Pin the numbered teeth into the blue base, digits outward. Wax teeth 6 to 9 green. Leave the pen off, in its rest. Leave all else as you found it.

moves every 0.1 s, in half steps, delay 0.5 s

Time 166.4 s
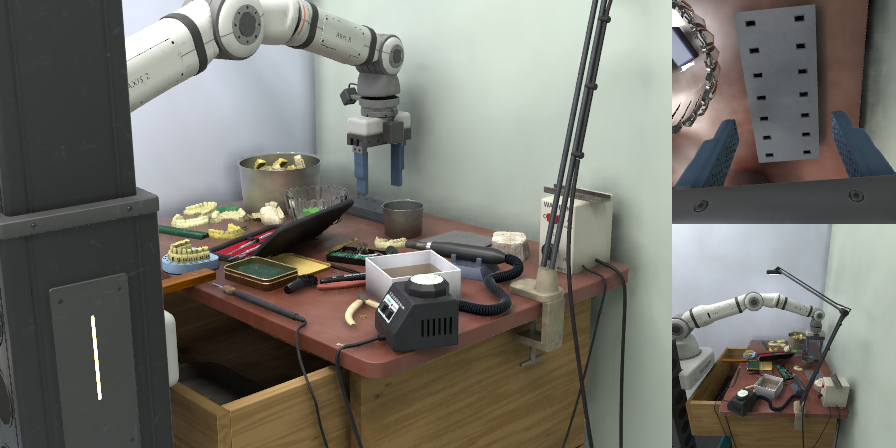C516 R518608677500600500575500566072e461530606

R568488395486466484500
R572498389484464482500
R572498389486462480500
R572498391488462478500
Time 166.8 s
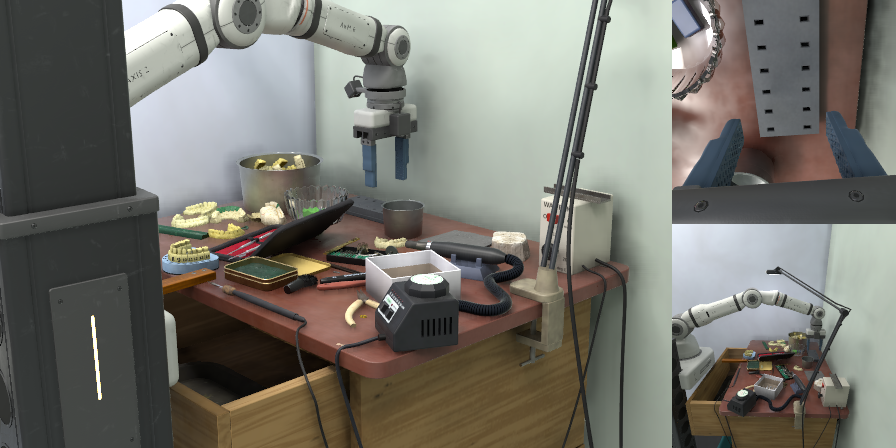C516 R522603671501600499572500569064e461526604

R572498391490462478500
R572498393490462478500
R572496393492462476500
R572496395494462476500
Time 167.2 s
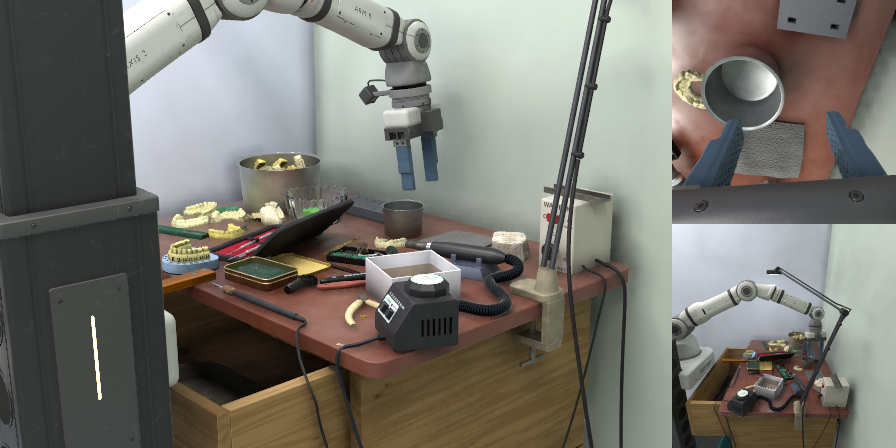C516 R538600647515598491552500586064e464513592

R572496397496462476500
R568496401498464478500
R560496411498468480500
R545498433498476484500
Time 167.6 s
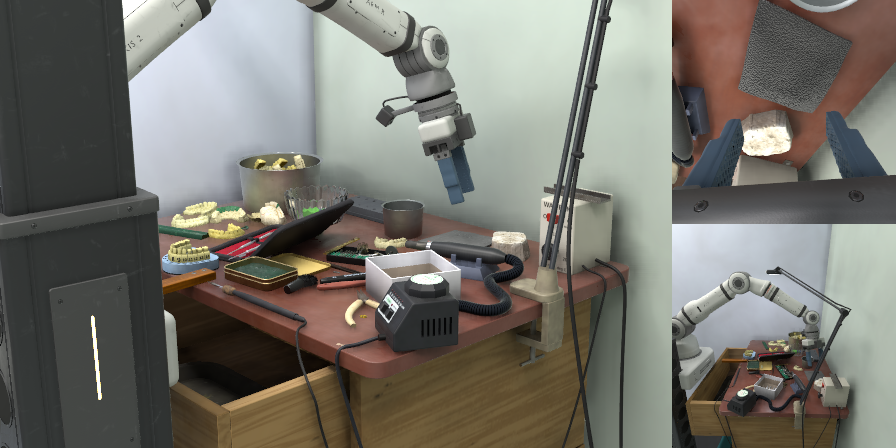C516 R553600625533594491526500596064e466504581

R529500459500486490500
R514500482500494494500
R504500494500498498500
hold
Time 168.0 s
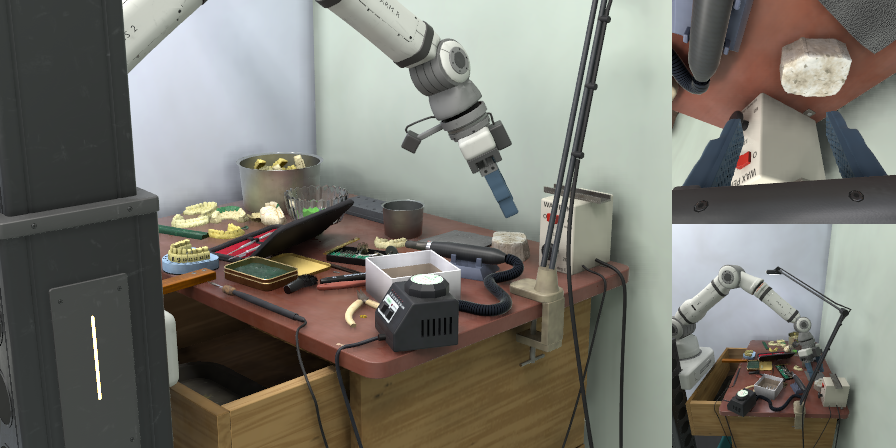C516 R565599607547588499504499600064e468500571

hold
R508504510
R516508520
R518512522
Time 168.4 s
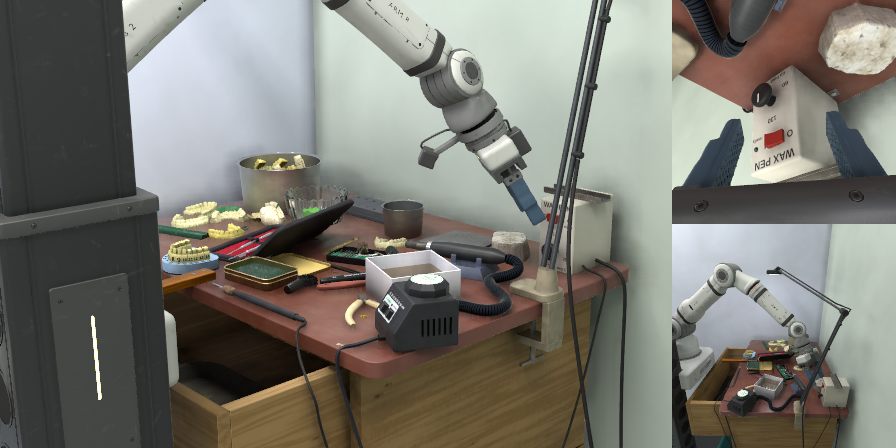C516 R571599599552585503494500600064e470498565

R516508518
R512504512
R512500510
R510500510
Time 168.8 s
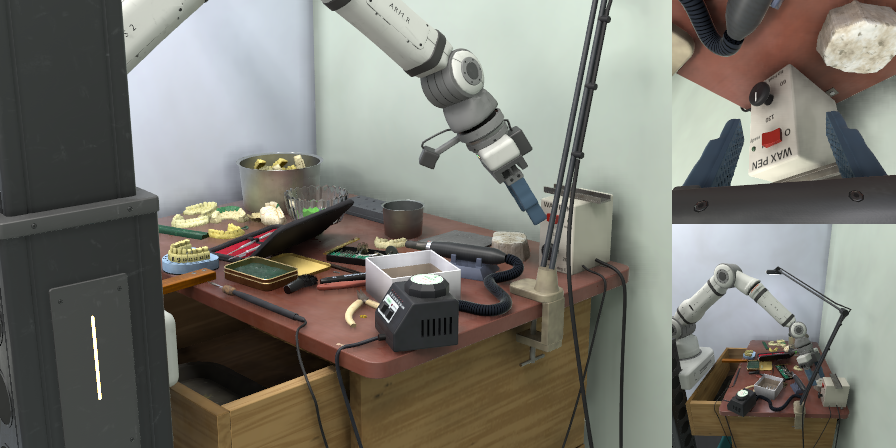C516 R571600600552585503494500600064e470499565

R514500510
R512500510
hold
hold
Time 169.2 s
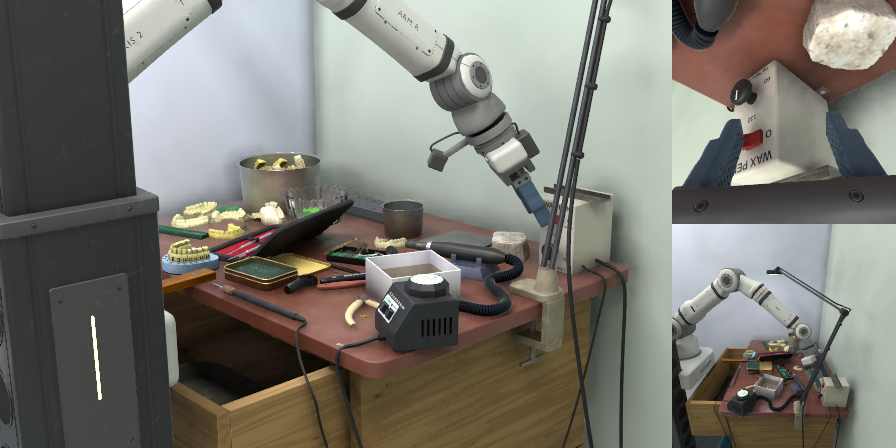C516 R574601604552585503494500600064e473503567

R498496500
R484488490502496498460
R460466473502496500460
R437450457500502504460
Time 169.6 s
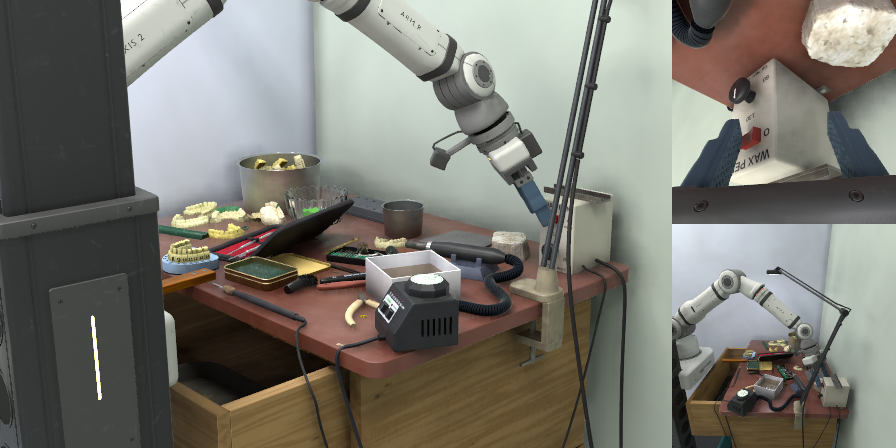C516 R575601604551586501496501600066e474504568

R407464458500514518460
R381496468501526532500
R366516474503532540500
R361516472505532542500
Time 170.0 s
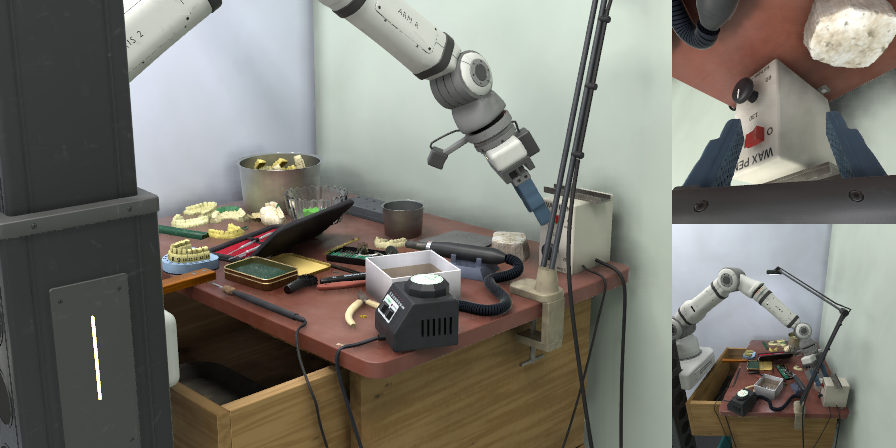C516 R573600603552586502495500600064e472502567

R361514472507534544500
R362514476509534544500
R362516478511534542500
R362514476515534542500
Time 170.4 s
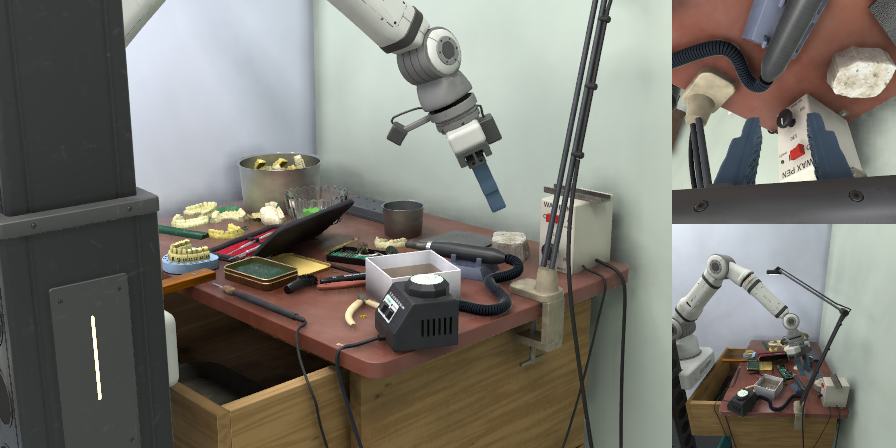C516 R553595595539592498506500600030e463490562

R362512478517534540500
R364510480519534540500
R364510482521534538500
R364508480523534538500
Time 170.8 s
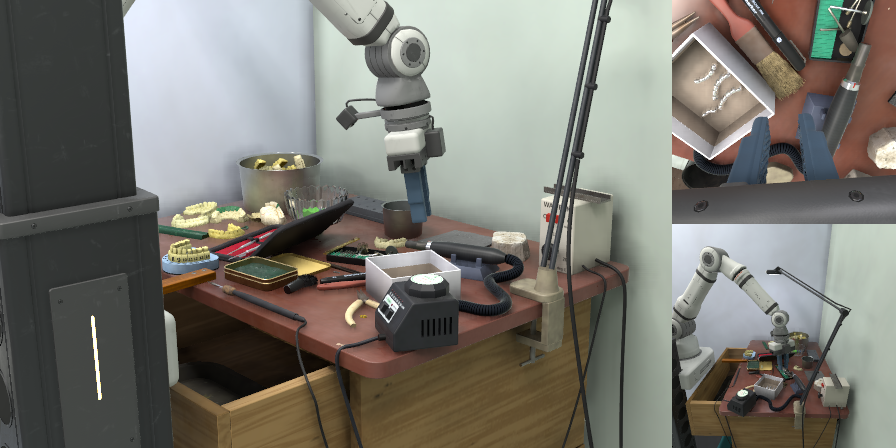C516 R526598589511599497529499596022e455483559

R366508482525534536500
R370512484527532532500
R386532484520524524500
R404548484512514516500
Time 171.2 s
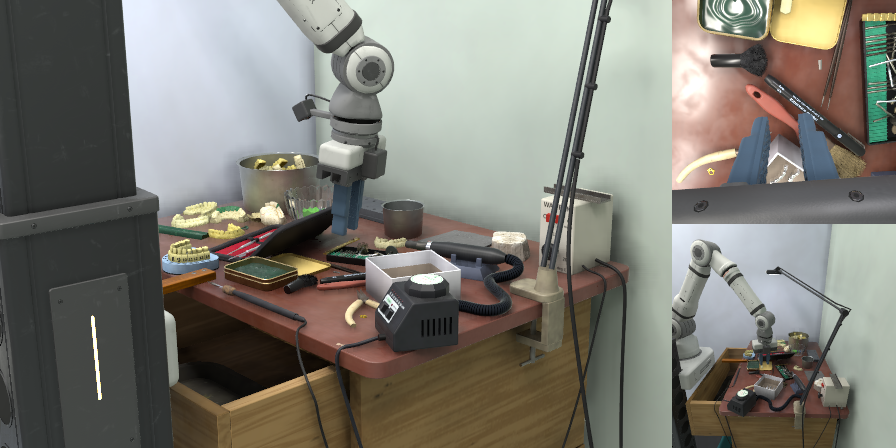C516 R498601585485598510551499586022e448478554

R434548489
R462536493502502504500
R484520496
hold
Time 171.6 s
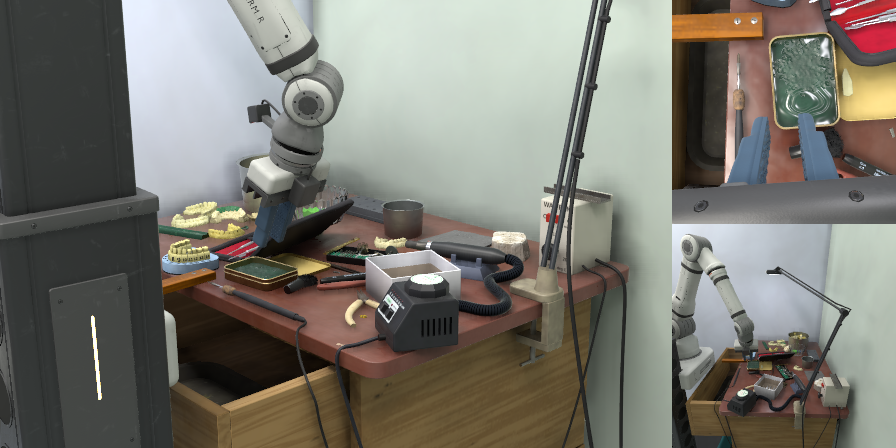C516 R472603581469590531569499572022e442473547

hold
hold
R500510502
R498522502
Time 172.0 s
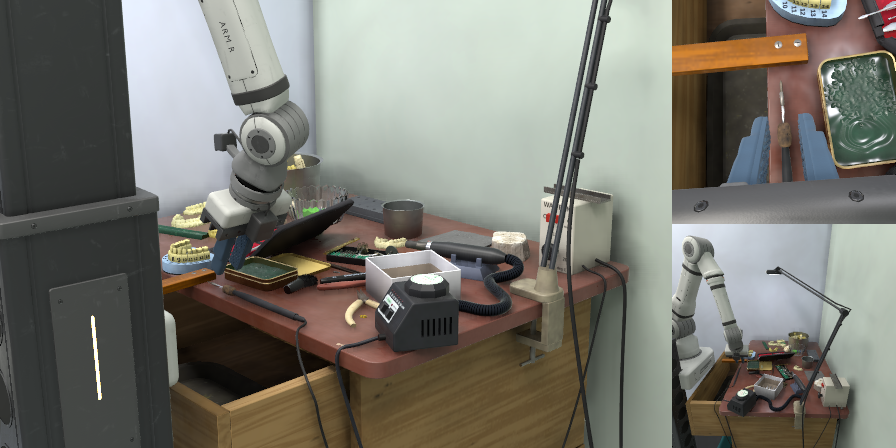C516 R460612579466587536572500569022e446475547

R498528502
R500528500
R500522500
R500514500
hold
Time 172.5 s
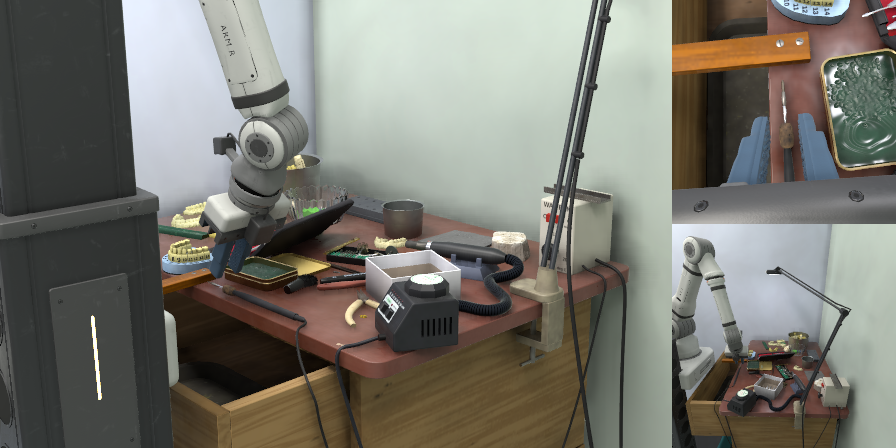C516 R460613579465587536572500569022e447476548

hold
hold
R500500500500500500478
hold
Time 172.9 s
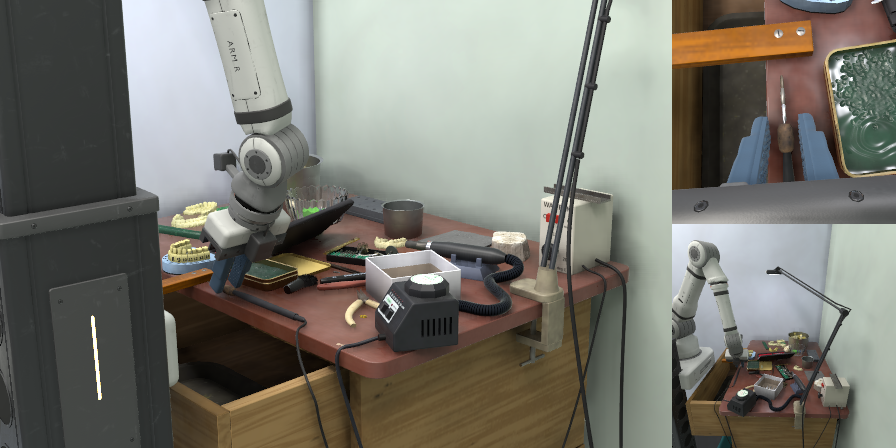C516 R460618579465586536572500569022e453479549

hold
hold
hold
hold
hold
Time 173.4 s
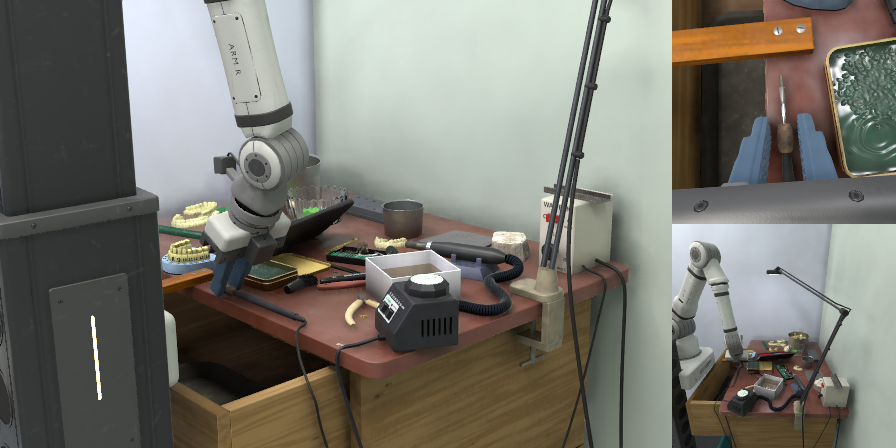C516 R460619579465587536572500569013e454480550

hold
R500484500
R500466500
R500434502
R502410502498500498500
R510408504492502492500
R518426506482502484500
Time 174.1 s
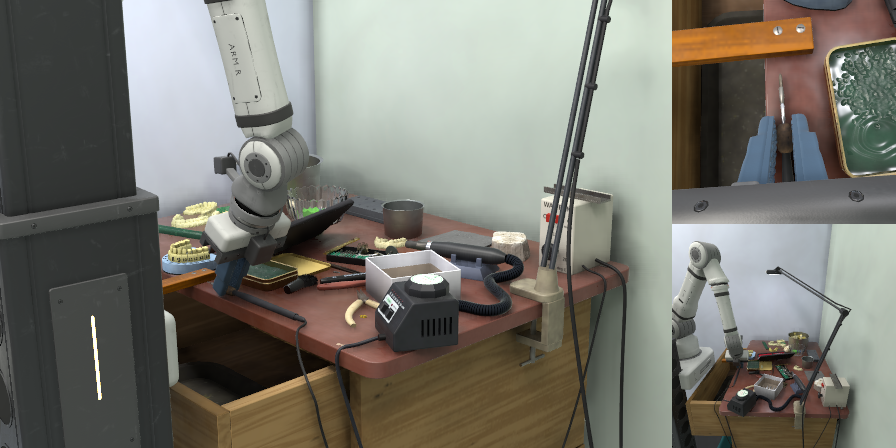C516 R460619579465586536572500569012e454480550

R534462511470502475500
R546488515459504465500
R552502517455506459500
R552506517455506459500
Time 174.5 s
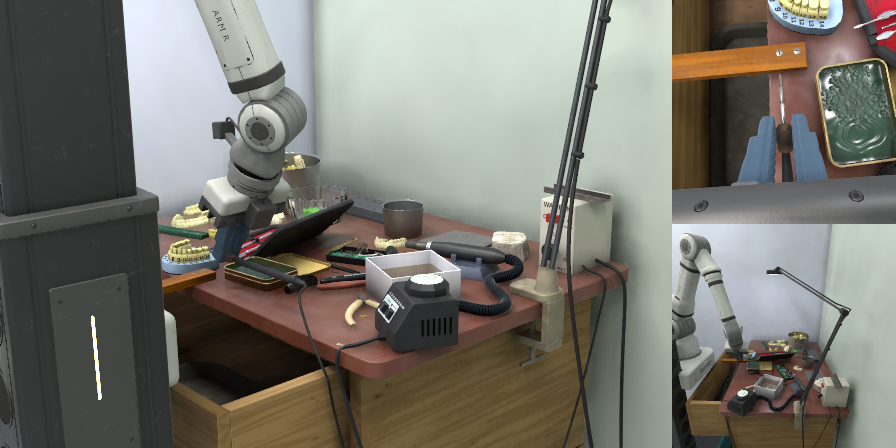C516 R460605580467587535572500569012e441473546

R546528517467504469500
R540550517480502480500
R526554512490502490500
R514540506
